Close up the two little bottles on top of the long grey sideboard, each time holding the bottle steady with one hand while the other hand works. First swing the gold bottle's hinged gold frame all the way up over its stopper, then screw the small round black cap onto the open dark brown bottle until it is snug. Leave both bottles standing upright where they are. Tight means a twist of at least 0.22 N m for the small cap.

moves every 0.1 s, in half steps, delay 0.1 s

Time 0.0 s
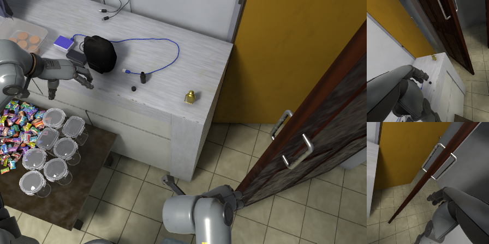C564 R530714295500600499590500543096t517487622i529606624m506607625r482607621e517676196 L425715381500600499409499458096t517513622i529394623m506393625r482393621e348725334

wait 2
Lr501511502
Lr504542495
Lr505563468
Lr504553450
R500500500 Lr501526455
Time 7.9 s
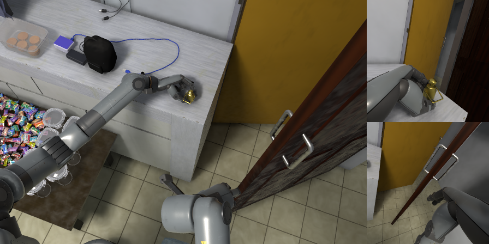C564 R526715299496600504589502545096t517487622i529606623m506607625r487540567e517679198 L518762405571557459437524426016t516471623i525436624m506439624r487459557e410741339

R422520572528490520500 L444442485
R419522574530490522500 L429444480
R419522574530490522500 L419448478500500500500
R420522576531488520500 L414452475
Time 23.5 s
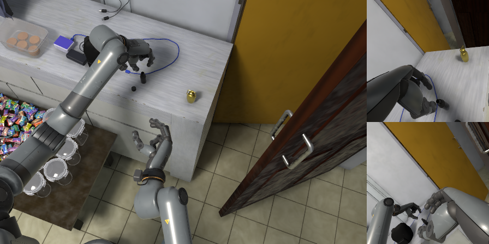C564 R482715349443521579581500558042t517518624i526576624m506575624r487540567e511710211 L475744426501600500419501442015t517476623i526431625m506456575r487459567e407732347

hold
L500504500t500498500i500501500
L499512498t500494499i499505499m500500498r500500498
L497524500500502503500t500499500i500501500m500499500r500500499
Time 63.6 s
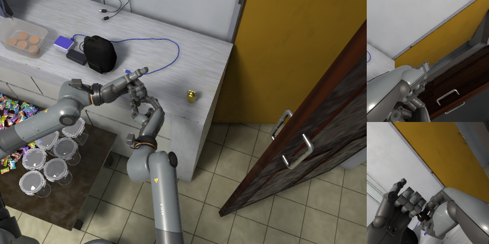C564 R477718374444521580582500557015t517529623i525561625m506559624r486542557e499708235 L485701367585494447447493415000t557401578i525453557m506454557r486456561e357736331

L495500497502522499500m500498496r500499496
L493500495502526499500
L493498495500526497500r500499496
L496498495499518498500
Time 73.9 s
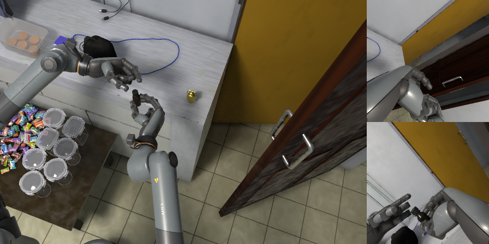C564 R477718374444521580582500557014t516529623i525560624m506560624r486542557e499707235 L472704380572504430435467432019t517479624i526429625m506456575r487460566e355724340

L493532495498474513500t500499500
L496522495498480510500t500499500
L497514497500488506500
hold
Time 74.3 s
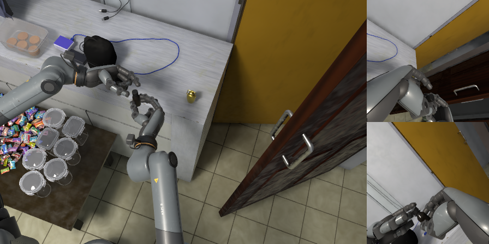C564 R477718374444521580582500558014t516529623i525560624m506560624r486542557e499708235 L471709379581509442448462423018t517478624i526430625m506456575r487460566e348721337

L500502500
hold
hold
hold
L503500497t500499500i500502500
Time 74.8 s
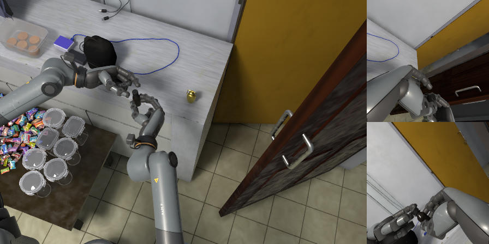C564 R477718374444521580582500557014t516529623i525560624m506560624r486542557e499708235 L471710379581509442449462423018t517478624i526430625m506456575r487460566e348721336

L505500496501500502500t500494499i499506499m500500499
L508502493503500503500t500497500i500502500m500499500
L509502492504500505500t500495499i499505499m500500499
L509502492t500501500i500498500m500500501
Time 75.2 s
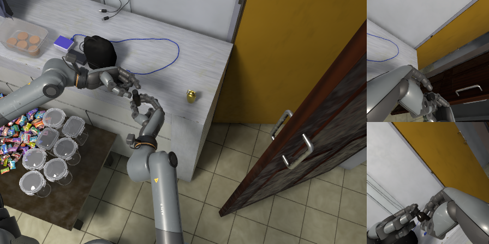C564 R477718374444521580582500557014t516529623i525560624m506560624r486542557e499708235 L472710378581511442450462422013t517474623i525434625m506456574r487460566e348720337

L506502495501500502500t500501500
hold
hold
Lt500498500i500502500
Lt500495500i500504500
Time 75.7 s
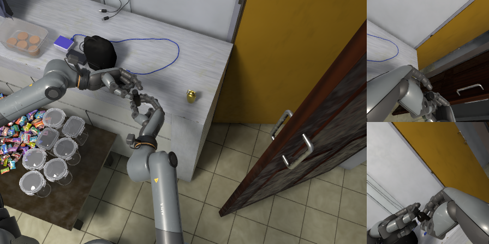C564 R477718374444521580582500557014t516529623i525560624m506560624r486542557e499708235 L473711378581512442450463422014t517475623i525432625m506456575r487460566e348719337

hold
Rt509543478 Lt500496500i500504500
Lt500497500i500504500
Lt500496500i500504500
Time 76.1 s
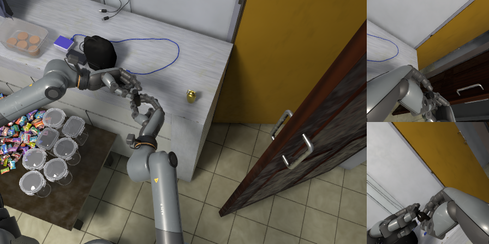C564 R477718374444521580582500557014t518529623i525560625m506559624r486542557e499708235 L473711378581512442450463422006t517470623i525437625m506456575r487460566e348719337

Li500504500
Lt500500499i500501500
Lt501495498i500506498m500500499r500500499
Lt501490497i499511496m500500497r500500497
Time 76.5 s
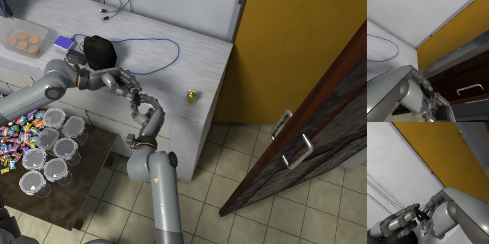C564 R477718374444521580582500557014t518529623i525560625m506559624r486542557e499708235 L473711378581512442450463422004t517469623i525439625m506456575r487460566e348719337

Lt501486496i499513495
Lm500500497r500500497
Li499513495m500500497r500500497
Lm500500497r500500497
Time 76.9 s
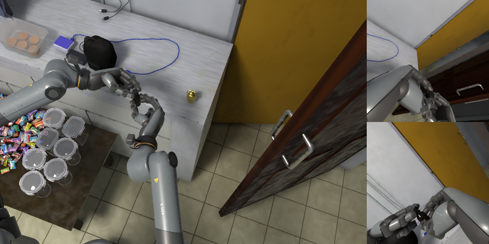C564 R477718374444521580582500557014t518529623i525560625m506559624r486542557e499708235 L473711378581512442450462422002t516467623i525440624m506456571r487460563e348719337

Rt506543478 Lm500500497r500500497
Rt504533486i499483493m500486493 Lt503488496m500500497r500500497
Rt501512497i500494498m500495498
Rt501500500i500501500m500501500 Lm500500497r500499498
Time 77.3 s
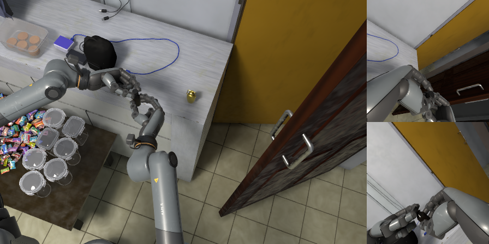C564 R477718374444521580582500557015t518528623i525561625m506559625r486542557e499708235 L473711378581512442450462422002t516467623i525440624m506456568r487460559e348719337

Rt501499500i500501500m500501500
Rt501499500i500502500m500501500 Lt503488497m500500497r500499499
Rt500498500i500502500m500502500
Rt500496499i500505499m500506499r500499501 Lm500499498r500499499
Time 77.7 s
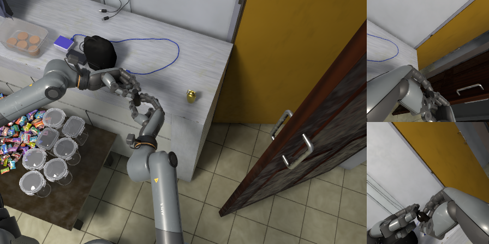C564 R477718374444521580582500557020t518526624i525563625m506562625r486542557e499708235 L473711378581512442450462422002t516467623i525440624m506456565r487459558e348719337

Rt499494500i501507500m500510499r500499505
Rt499497500m500508500r500498506
Rm500504500r500498506
Rt499501500r500499505
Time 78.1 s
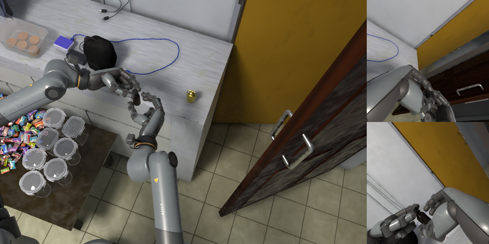C564 R477718374444521580582500557032t518522623i526570625m506571624r487541562e499708235 L473711378581512442450463422003t516467623i525440624m506455563r487458557e348719337

Rr500500504
hold
hold
R497502503504500505500
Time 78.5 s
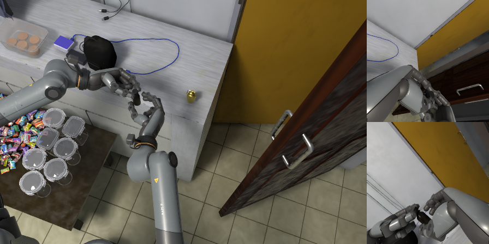C564 R477718374444521580582500557032t517522623i526570625m506571624r487540566e499708235 L473711378581512442450463422003t516467623i525440624m506455563r487458557e348719337

R494504505508500509500t500503500i500497500m500498500
R495502504507500508500t500505500i499495500m500496500
Ri499494500
Rt500504500i499494500m500496500
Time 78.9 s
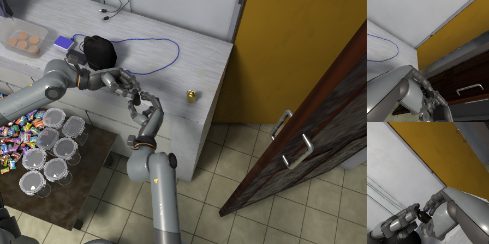C564 R476718375443515581582502558024t517526623i525566625m506567624r487540566e497711235 L473711378581512442450463422003t516467623i525440624m506455563r487458557e348719337

Rt500504500i499494500m500496500
Rt500499500i500499499m500496500
Ri500499499m500496500
Rm500496500 Lt504487496r500499499
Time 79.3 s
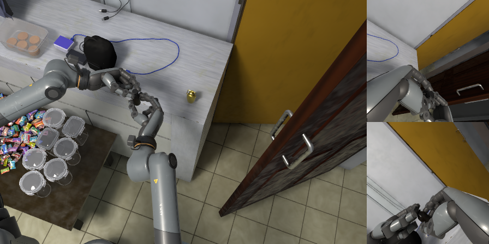C564 R476718375443515581582502557021t517526624i525564625m506563624r487540566e497711235 L473711378581512442450463422003t516467623i525440624m506455563r487458557e348719337

Ri500500501m500495500
Rt500505500i500499500m500499500
Rt501511498i500496499m500498499r500500498
Rt501517496i499493498m500496497r500500497
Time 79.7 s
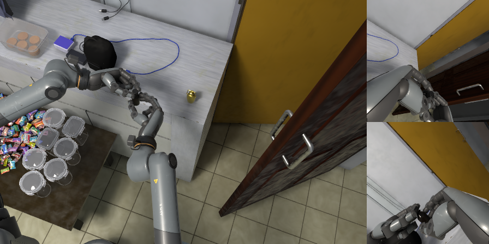C564 R476718375443515581582502557019t517527624i525563625m506562625r487540566e497711235 L473711378581512442450463422003t516467623i525440624m506455563r486457556e348719337

Rm500493496
R500500500t501516496i499492498m500491497r500500497
Rr500500497
Rm500492497
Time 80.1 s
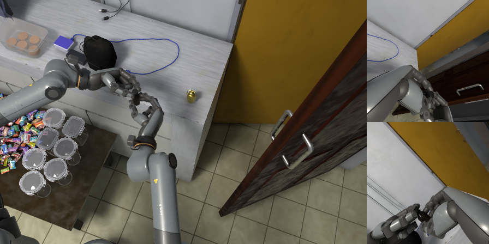C564 R476718375443515581582502558017t516529623i525562625m506562624r487540563e497711235 L473711378581512442450463422003t516467623i525440624m506455563r486457556e348719337

Rr500500497
Rt501512497i500494498m500494497
Rt500504499i500498499m500498499r500500501
Rt500499500i500501500m500501500
Rt500499500i500501500m500501500
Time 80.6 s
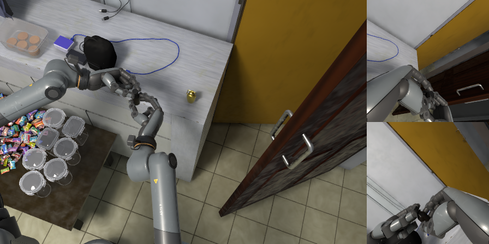C564 R476718375443515581582502558018t516528624i525563625m506562625r487540560e497711235 L473711378581512442450463422003t516467623i525440624m506455563r486457556e348719337

Rt500498500i500502500m500502500
Rt500498500i500503500m500502500
Rt500495500i501506500m500507500r500500501
Rr500500503
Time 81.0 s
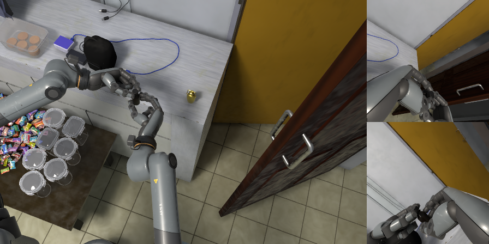C564 R476718375443515581582502557022t516526624i525565625m506564625r487540562e497711235 L473711378581512442450463422003t516467623i525440624m506455563r486457556e348719337

Rt500498500r500500504
hold
Rt500501500r500500502
R498500501
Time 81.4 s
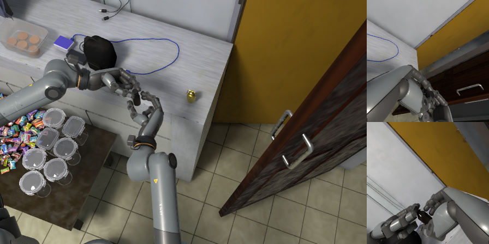C564 R476718375443515581582502557031t516523624i526570625m506570625r487540566e497711235 L473711378581512442450463422003t516467623i525440624m506455563r486457556e348719337

R497500503t500505500i500497500m500497500r500500501
R497500503t500506500i499495500m500494500
Rt500506500i499495500
Rt500505500i499494500m500494500
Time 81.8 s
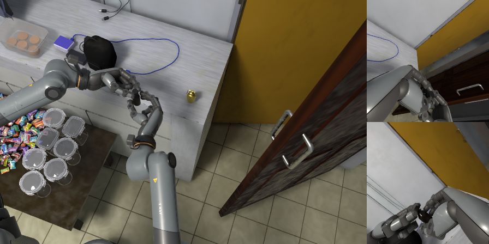C564 R475718375443515581582502558023t516527624i525567625m506566625r487540567e497711236 L473711378581512442450463422003t516467623i525440624m506455563r486457556e348719337

Rt501500500i499494500m500494500
Ri499494500m500499500
Rt501508498i500498499m500498498
Rt501515496i500496498m500496497r500500497
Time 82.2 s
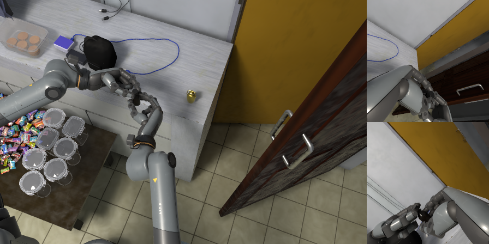C564 R475718375443515581582502557020t517526624i525562626m506563625r487540567e497711236 L473711378581512442450463422003t516467623i525440624m506455563r486457556e348719337

Rt501520494i500494497m500493497
Rt501517495i499493497r500500497
Rr500500497
Ri499492498r500500497
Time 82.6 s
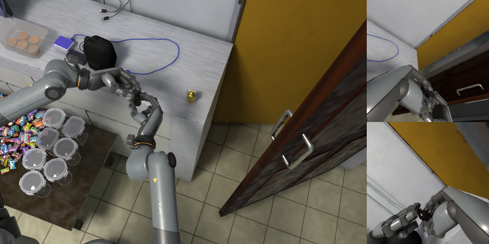C564 R475718375443515581582501558016t516530623i525563624m506563624r487540563e497711236 L473711378581512442450463422003t516467623i525440624m506455563r486457556e348719337

Rr500500497
Rt501512497i500494499m500494498
Rt500504499i500498499m500498499r500500501
Rt500499500i500501500m500501500r500500502
